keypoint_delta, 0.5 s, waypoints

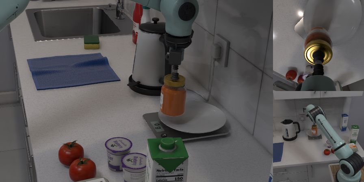R 120 510 1161, 0 100 -1, 98 0 -19, 0. Camera 677, 1 43 90, 100 -3 0

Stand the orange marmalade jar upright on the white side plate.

R561526517501500500501500500
